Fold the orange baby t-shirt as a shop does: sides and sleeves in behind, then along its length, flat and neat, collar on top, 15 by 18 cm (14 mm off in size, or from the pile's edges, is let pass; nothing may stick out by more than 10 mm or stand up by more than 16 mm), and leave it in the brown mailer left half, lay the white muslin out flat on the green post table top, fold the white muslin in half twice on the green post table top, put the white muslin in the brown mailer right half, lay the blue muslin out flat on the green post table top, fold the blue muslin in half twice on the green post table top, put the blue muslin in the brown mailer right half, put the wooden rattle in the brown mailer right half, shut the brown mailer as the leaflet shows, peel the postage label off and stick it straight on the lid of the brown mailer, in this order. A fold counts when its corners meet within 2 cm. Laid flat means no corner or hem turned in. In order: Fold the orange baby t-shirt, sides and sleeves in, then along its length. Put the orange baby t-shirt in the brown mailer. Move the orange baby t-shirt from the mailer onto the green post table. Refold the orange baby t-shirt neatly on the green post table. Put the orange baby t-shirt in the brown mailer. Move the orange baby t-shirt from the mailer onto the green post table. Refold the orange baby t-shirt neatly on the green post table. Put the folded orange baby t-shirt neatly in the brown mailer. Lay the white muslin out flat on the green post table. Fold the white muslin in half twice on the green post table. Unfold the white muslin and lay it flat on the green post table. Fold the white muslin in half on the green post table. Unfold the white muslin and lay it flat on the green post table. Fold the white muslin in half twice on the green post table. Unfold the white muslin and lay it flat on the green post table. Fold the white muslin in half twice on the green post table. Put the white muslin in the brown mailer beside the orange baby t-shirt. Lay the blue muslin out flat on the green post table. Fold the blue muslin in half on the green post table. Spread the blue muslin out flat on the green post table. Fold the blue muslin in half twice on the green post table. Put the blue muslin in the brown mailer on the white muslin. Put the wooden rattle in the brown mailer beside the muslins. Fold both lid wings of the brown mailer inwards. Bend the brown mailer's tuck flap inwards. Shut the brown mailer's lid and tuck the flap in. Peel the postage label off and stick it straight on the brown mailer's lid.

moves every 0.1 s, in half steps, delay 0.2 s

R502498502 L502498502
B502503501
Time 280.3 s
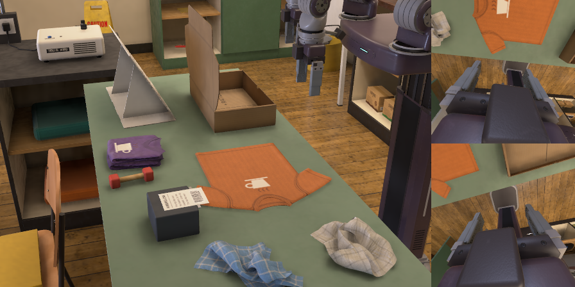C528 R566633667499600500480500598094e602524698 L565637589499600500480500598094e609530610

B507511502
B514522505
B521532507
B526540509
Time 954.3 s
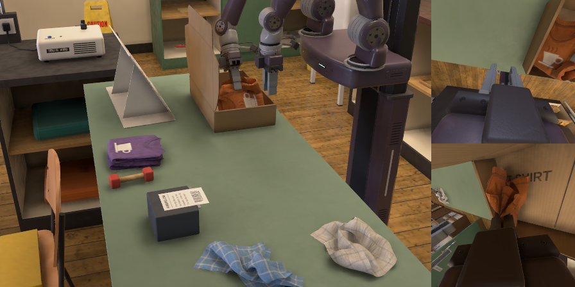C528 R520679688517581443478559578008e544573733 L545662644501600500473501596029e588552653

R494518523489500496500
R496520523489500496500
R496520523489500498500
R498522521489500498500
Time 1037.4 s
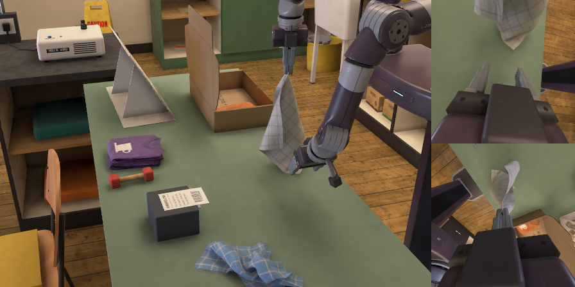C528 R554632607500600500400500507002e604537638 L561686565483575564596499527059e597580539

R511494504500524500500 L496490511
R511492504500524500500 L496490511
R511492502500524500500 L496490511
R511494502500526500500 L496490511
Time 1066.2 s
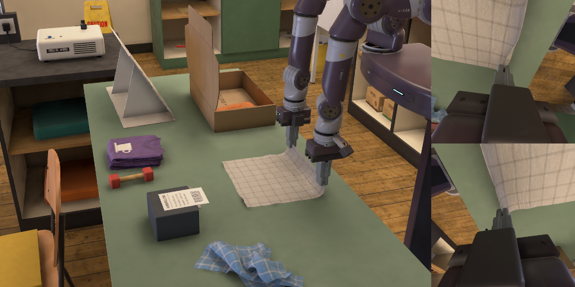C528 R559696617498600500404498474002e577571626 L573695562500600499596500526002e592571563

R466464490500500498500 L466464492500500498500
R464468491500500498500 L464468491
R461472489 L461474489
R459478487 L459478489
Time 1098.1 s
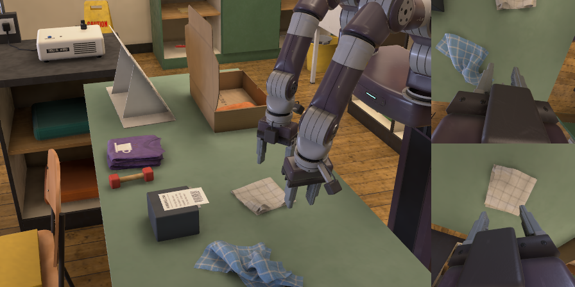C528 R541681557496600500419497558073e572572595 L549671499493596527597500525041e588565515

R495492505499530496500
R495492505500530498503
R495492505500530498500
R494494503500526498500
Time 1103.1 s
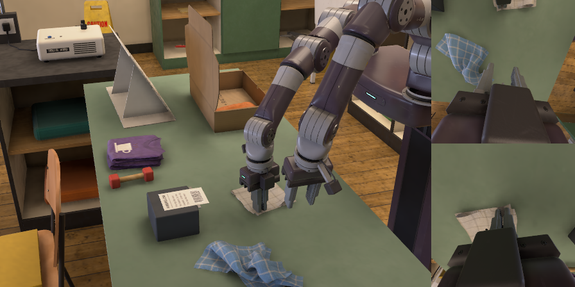C528 R531705541503600502414503450007e565613588 L549671499493596527597500525041e588565515

R503502504498500500507
R505502505
R507504507500500500506
R509502506
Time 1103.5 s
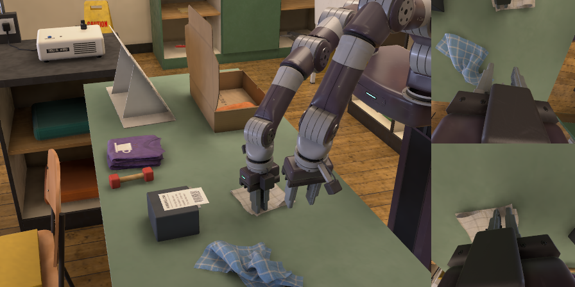C528 R531706541502600501414502450014e565612588 L549671499493596527597500525041e588565515

R510502508502500500507
R510502508
R510502508500500500508
R512502510
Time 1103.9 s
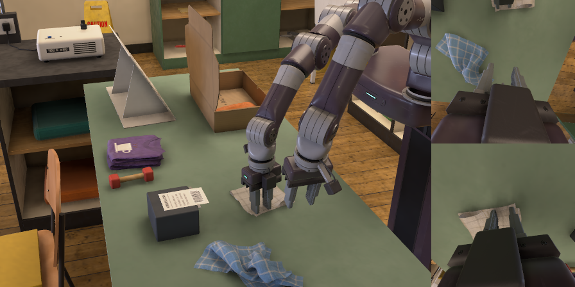C528 R532706542502600501414502450027e566610588 L549671499493596527597500525041e588565515

R512502510500500498509
R512502510
R512502508502500498509
R512502510
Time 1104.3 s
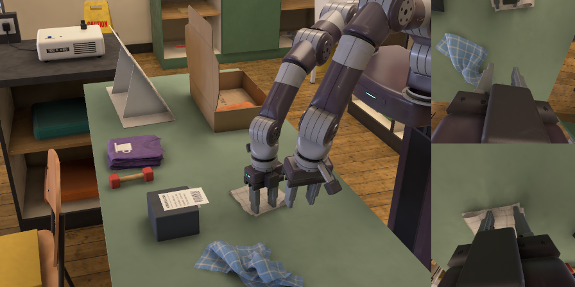C528 R534705543502600501414502450044e566607588 L549671499493596527597500525041e588565515

R512502512502500500509
R512502512
R512502510500500498509
R514502510
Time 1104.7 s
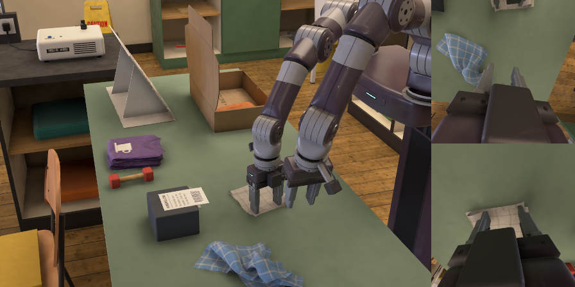C528 R536705544501600501414502450062e567605588 L549671499493596527597500525041e588565515

R512502508502500498509
R512500510
R512502510502500498497
R510502508500500500490
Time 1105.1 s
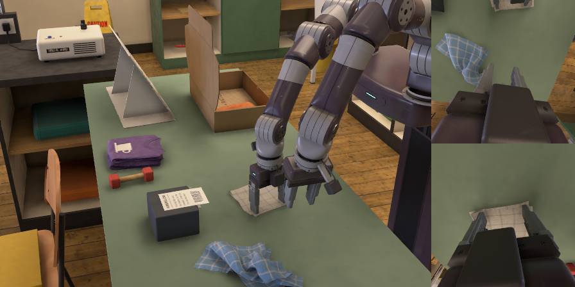C528 R538705545502600501414502450080e568603588 L549671499493596527597500525041e588565515

hold
R505502503502500498509
hold
hold
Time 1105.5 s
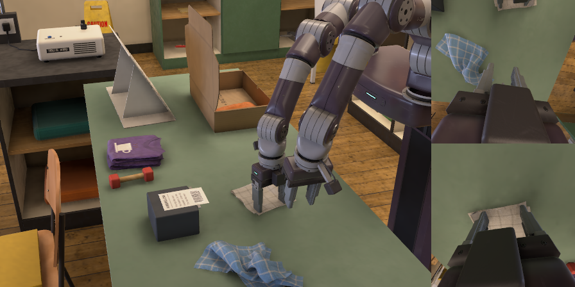C528 R538705546501600501414502450079e568602588 L549671499493596527597500525041e588565515

R503502504
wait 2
R503496504
R505488503
R505480503
R503474504
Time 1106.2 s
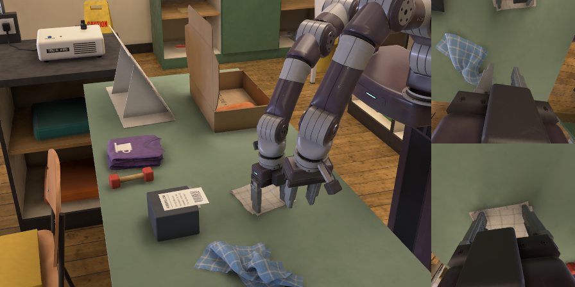C528 R539705546502600502414502450080e568601588 L549671499493596527597500525041e588565515

R501464504
R500456502
R502468502500506500500
R503484504500514500500
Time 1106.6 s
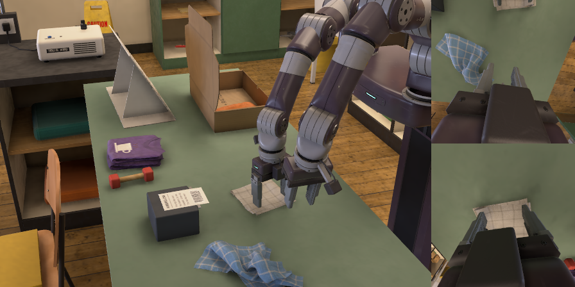C528 R539698546502600501414503450080e568595588 L549671499493596527597500525041e588565515

R501490506500520500500
R499488506500524502500
R501486506500528502500
R503484506500532500500
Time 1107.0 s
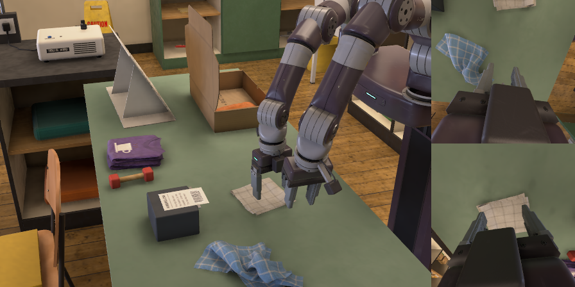C528 R539695546502600501408502460080e568592589 L549671499493596527597500525041e588565515

R501484506500532500500
R501484508500532502500
R501484508500532502500
R501484506500532502500
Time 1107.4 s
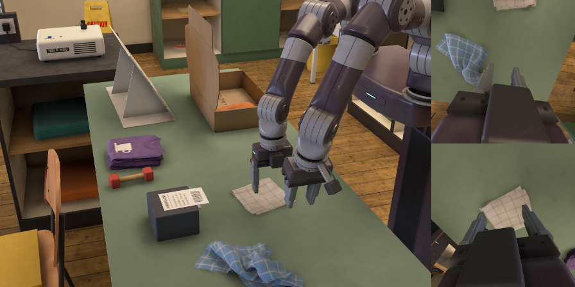C528 R539692547502600501401502484080e569588590 L549671499493596527597500525041e588565515

R501486506500532502500
R501486508500532500500
R501486508500532500500
R500486508498532502500
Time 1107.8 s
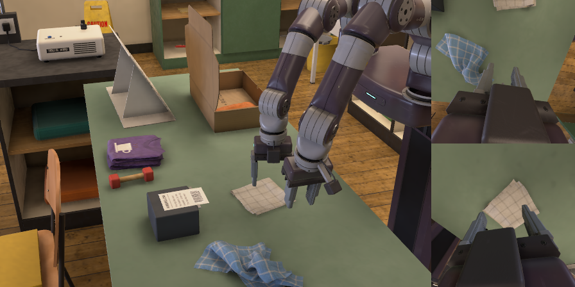C528 R539689548500600501400500509080e569585590 L549671499493596527597500525041e588565515

R500488508500532502500
R501488508500532500500
R502488510500532500500
R502490512500534500503
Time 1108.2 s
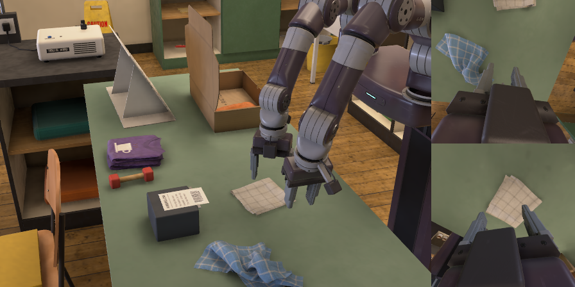C528 R538686550500600500406500533080e569582591 L549671499493596527597500525041e588565515

R500488512500534500500
R500488510500532500500
R502490510500532500500
R502490512500532500500
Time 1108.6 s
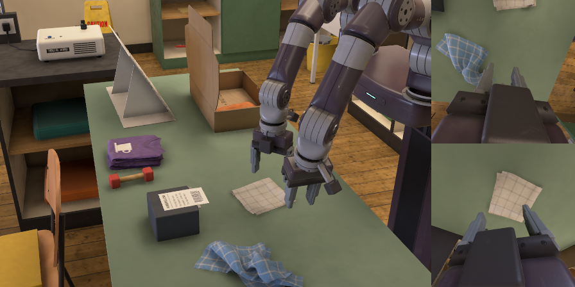C528 R538684552500600500418500557083e569579593 L549671499493596527597500525041e588565515

R502490512500532500500
R502490512500530500500
R500490510500528500500
R502492510500526500500
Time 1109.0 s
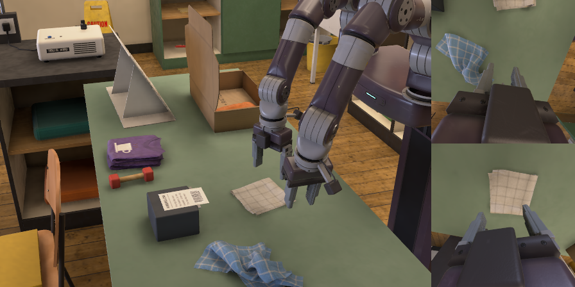C528 R539682554500600500434500575083e570577594 L549671499493596527597500525041e588565515

R501494508500522500500
R501494506500516500500
hold
hold
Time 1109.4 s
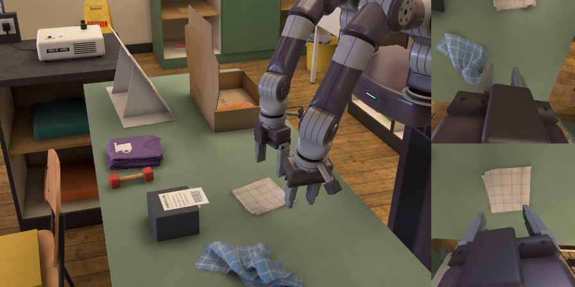C528 R538681555500600500450500586083e570576595 L549671499493596527597500525041e588565515

R500498502500500500500
hold
R503498504
R503498506 B501501500
R504498509 B502503500
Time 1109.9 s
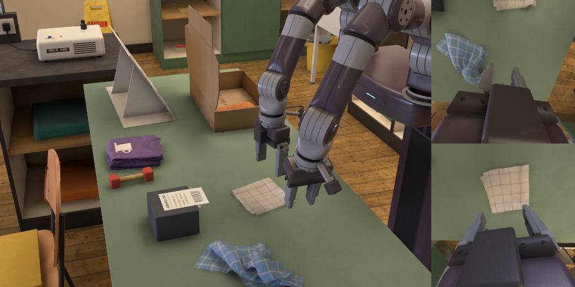C528 R538681555500600500451500587083e570575595 L549671499493596527597500525041e588565515

R507498515 B504505500
R510498519 B506507500
R508498521 B507509500
R509500525 B507511500
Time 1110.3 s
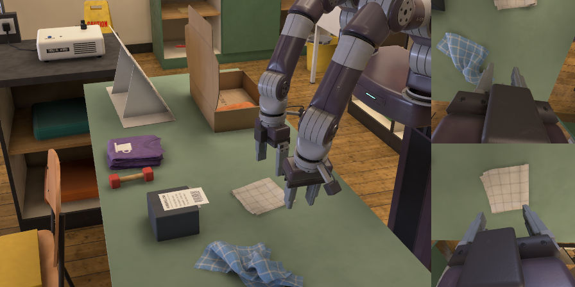C528 R539681556500600500451500587083e569574594 L548671497493596527597500525041e587565513

R511498528 B508511500
R514498530 B508512500
R512498530 B508512500
R511498528 B508511499
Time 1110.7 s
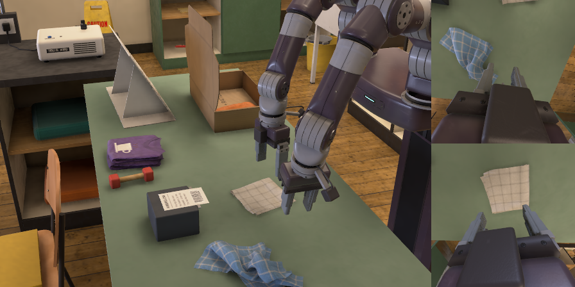C528 R539681555500600500451500587083e567570590 L546671492493596527597500525041e585565507

R511498526 B508510500
R511498524 B507510500
R510498521 B506508500
R507496515 B505506500
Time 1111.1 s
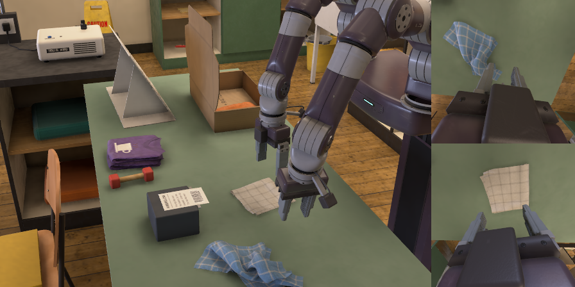C528 R538681555500600500451500587083e566568587 L544671486493596527597500525041e583565502

R505498513 B503504500
B501502500
hold
hold
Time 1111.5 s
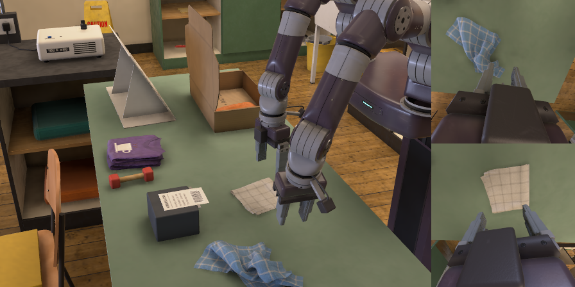C528 R538681555500600500451500587083e565567586 L543671483493596527597500525041e582565500

hold
hold
R511528516
R522560532
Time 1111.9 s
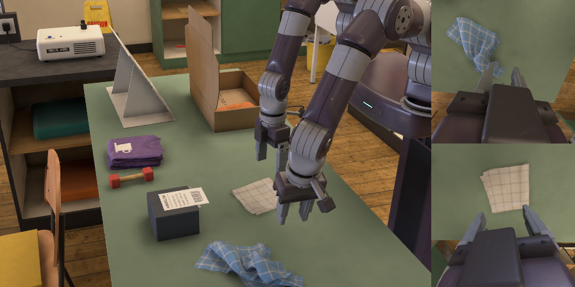C528 R539681555500600500451500587083e565567586 L543671484493596527597500525041e582565500

R527570538
R527566534
R521562523
R512554512
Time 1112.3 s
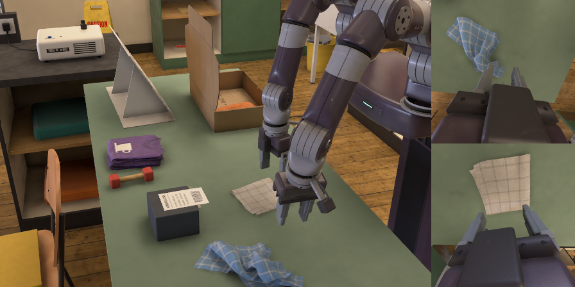C528 R543693561500600500451500587083e563575584 L543671483493596527597500525041e582565500

R507542507
R505528505
R503514504
R503498504
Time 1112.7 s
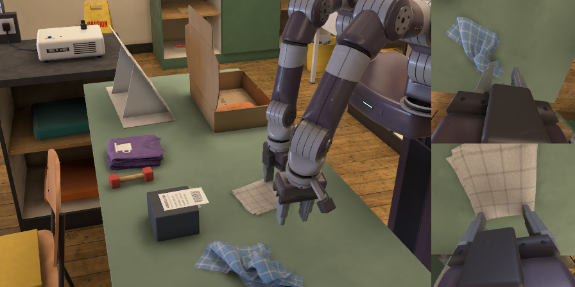C528 R545705563500600500451500587083e562583582 L543671483493596527597500525041e582565500

R503470504
R500448502500502500497
R497456496500506500500
R494476491500512500497
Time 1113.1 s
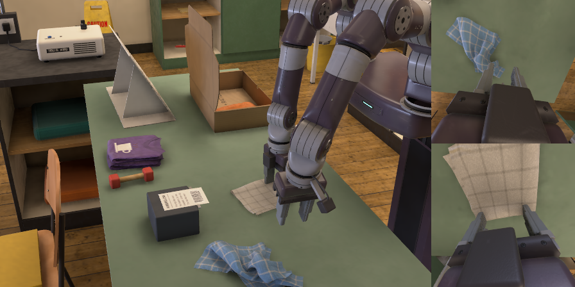C528 R545701563500600500451500587083e563578584 L543671483493596527597500525041e582565500

R489482486500518500500
R486478482500524500493
R486476480500528500500
R483476477500530500494
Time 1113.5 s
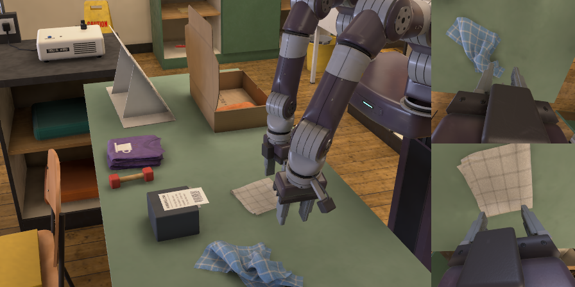C528 R543696561500600500461500592069e563575584 L543671483493596527597500525041e582565500

R481480475500530500500
R480486471502530500495
R480496467504530501500
R477504466506530501494
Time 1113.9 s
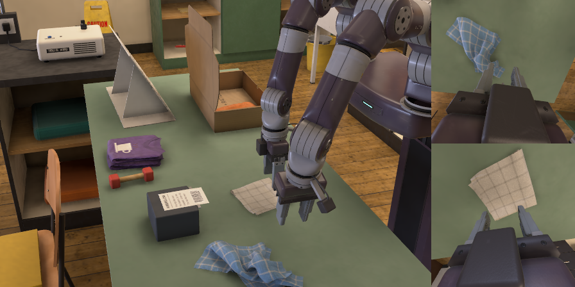C528 R539691555500600500484500599058e563575583 L543671483493596527597500525041e582565500

R476510462506530501500
R476514458506530501496
R476514460506526501500
R479512463506524501500
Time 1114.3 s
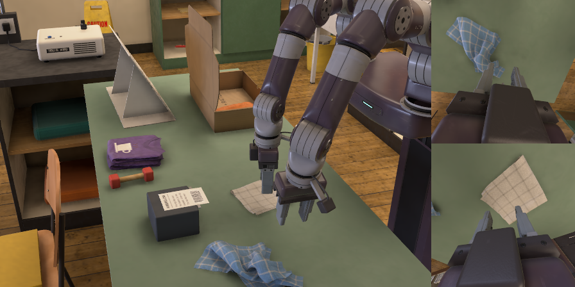C528 R534693546501600506507494600048e561584578 L543671483493596527597500525041e582565500

R485508472504520499500
R488506482502514500500
R494502491
R500500498498500502497
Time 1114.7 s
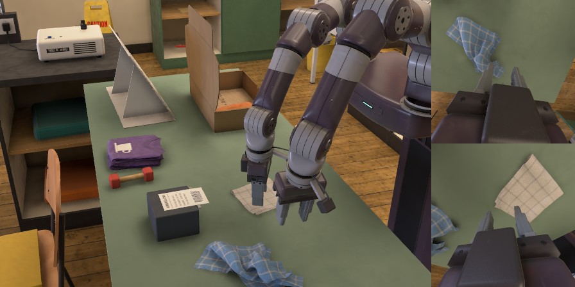C528 R530695539503599510524489596048e560594574 L543671483493596527597500525041e582565500

hold
R502498502500500500500
hold
hold
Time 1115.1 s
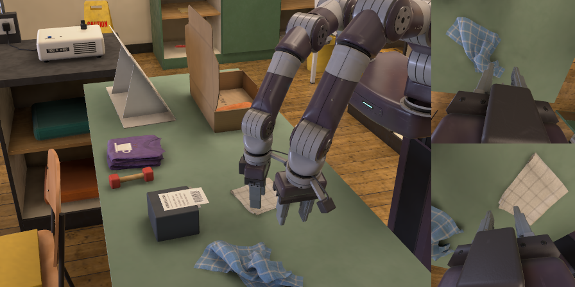C528 R529696538503599510526490596045e560594574 L543671483493596527597500525041e582565500

hold
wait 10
R501502504
R501508504
R501514504
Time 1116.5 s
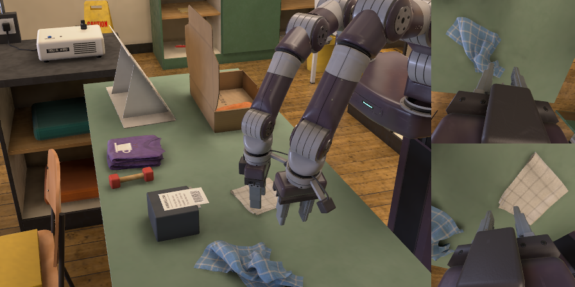C528 R529696538503599510526489596045e560594574 L543671483493596527597500525041e582565500

R501518504500500500497
R501522504500500500497
R501522504
R499520504
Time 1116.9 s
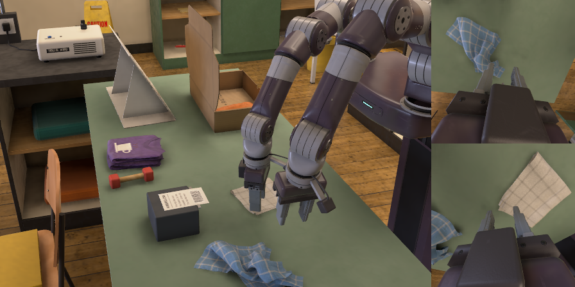C528 R529700538503599511526489596042e560598574 L543671483493596527597500525041e582565500

R499518504
R501516504
R500510502
R502504502
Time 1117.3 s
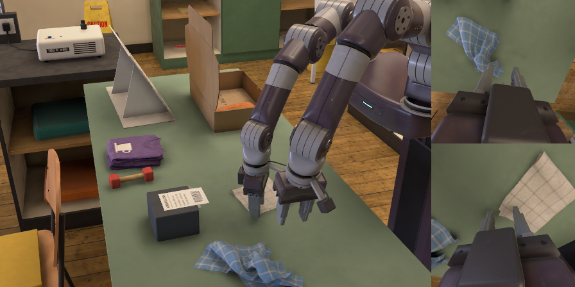C528 R529705539503599511526489596042e559602574 L543671483493596527597500525041e582565500

R503500504
hold
hold
R503500504
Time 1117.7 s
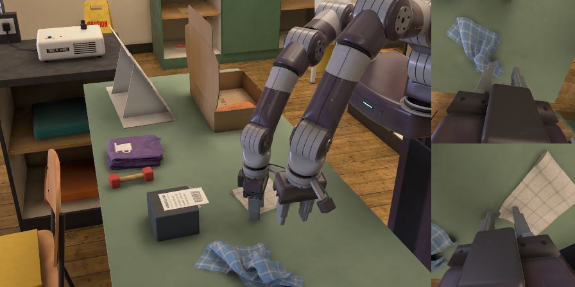C528 R528706538503599510526489596042e559603574 L543671483493596527597500525041e582565500

R503502504
R505504503500500500500
hold
hold
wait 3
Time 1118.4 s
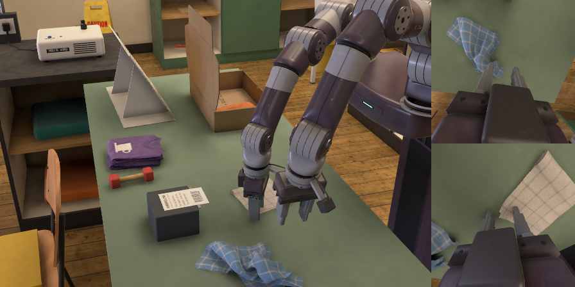C528 R528706538502599510526490596042e559603574 L543671483493596527597500525041e582565500

R505504505500500500495
R505502507
R506502509502500498490
R506502511
R507502513502500500484
R504500511
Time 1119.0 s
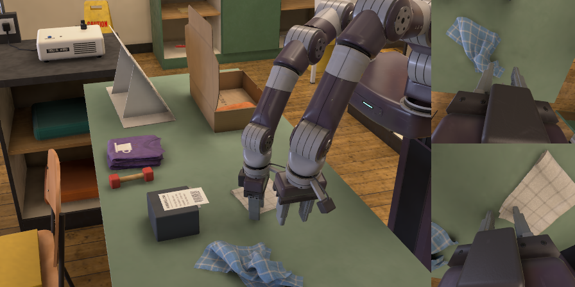C528 R529706539503600509526490596033e559602574 L543671483493596527597500525041e582565500

R504500509502500500495
R504502509
R502502510500500500495
R502502510
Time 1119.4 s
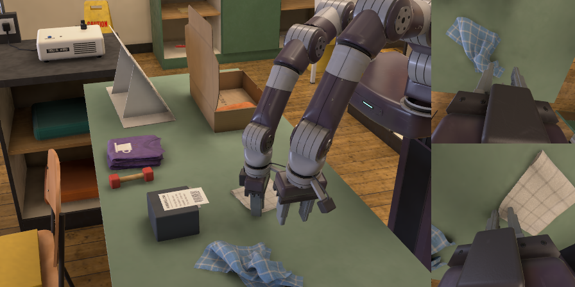C528 R529706540502599510526489596022e559601574 L543671483493596527597500525041e582565500

R504502509500500500495
R504502509
R504502509500500500496
R504502509
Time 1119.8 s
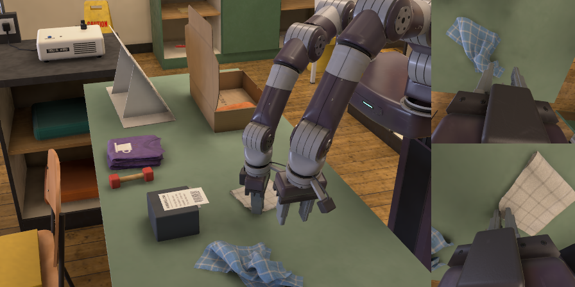C528 R530706542502599510526490596012e559600575 L543671484493596527597500525041e582565500

R503504507500500498495
R501502508
R501502508500500500500
hold
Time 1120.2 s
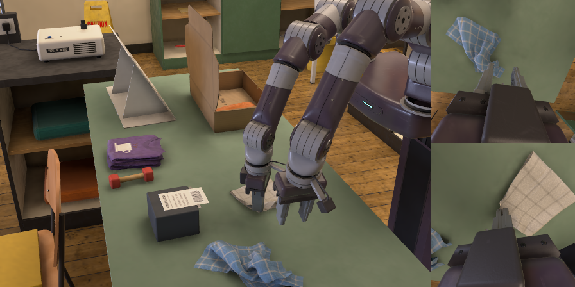C528 R530706543503599510526489596002e559599575 L543671483493596527597500525041e582565500

R503504504
hold
hold
R503498504
R503492506
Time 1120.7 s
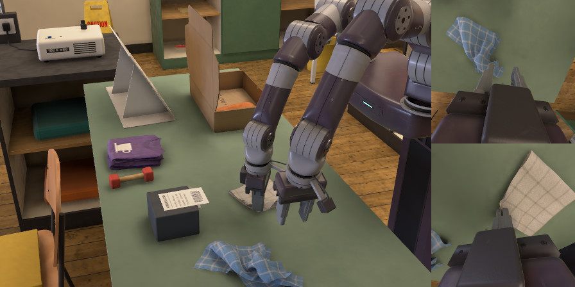C528 R530706543503599510526489596002e559599575 L543671483493596527597500525041e582565500

R501488504
R500484502
R502480502
R502478502
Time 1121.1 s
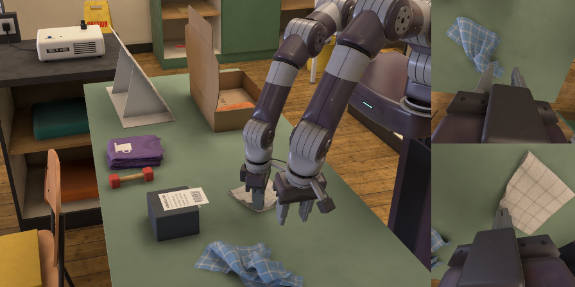C528 R530704543503599510526489596002e559597575 L543671483493596527597500525041e582565500

R500480502
R500482502
hold
R502496502
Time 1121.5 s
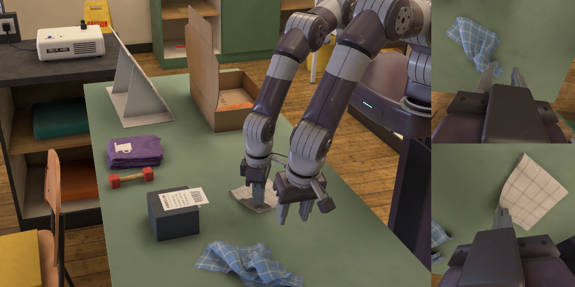C528 R530700543503599510526489596002e559593576 L543671483493596527597500525041e582565500

hold
hold
R505504505498494500500
R509512506496488501500
R507516505494492501500
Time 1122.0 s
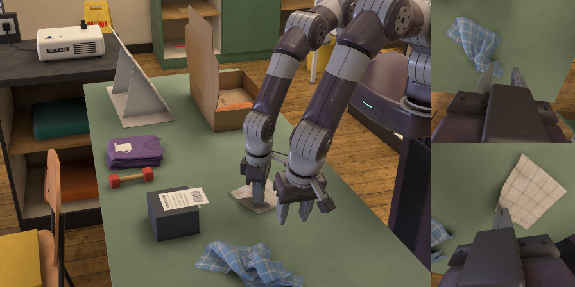C528 R530700543503599510525489596002e559593576 L543671483493596527597500525041e582565500

R503516504494498501500
R501514504494500501500
R500510502496500501510
R502504498498500500508
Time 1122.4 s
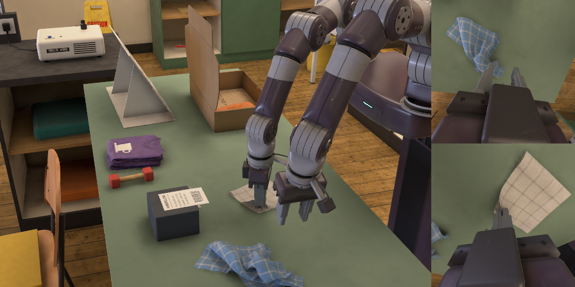C528 R531703544502600507521493598002e559594576 L543671483493596527597500525041e582565500

R501500494498498500508
R500500492
R499500492500500502510
R499498492
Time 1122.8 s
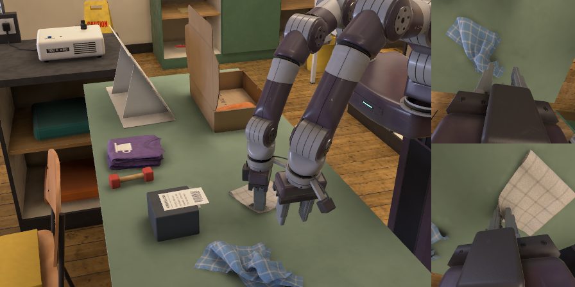C528 R531705543502600505520495598020e559596576 L543671483493596527597500525041e582565500

R498498490498500500510
R498498490
R499498492500500500500
R500498490
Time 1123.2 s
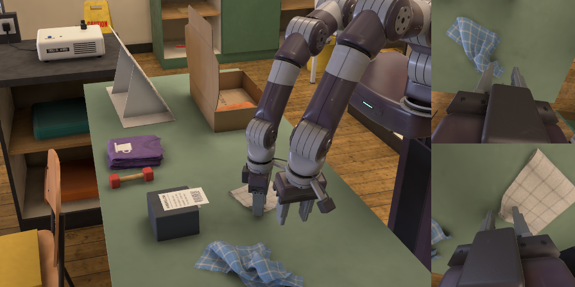C528 R530705540501600505520495598040e560597575 L543671483493596527597500525041e582565500

R499496486
R499496482
R496494480
R498488488
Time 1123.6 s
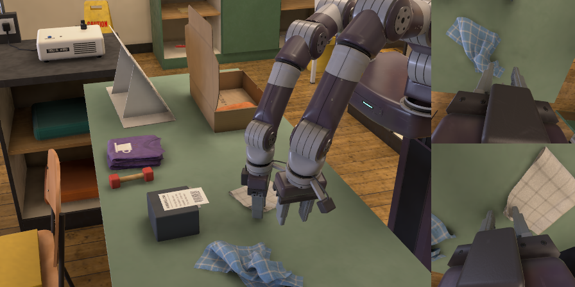C528 R530705537501600505520494598040e560600574 L543671483493596527597500525041e582565500

R499476496
R504462509
R506452519
R506464523
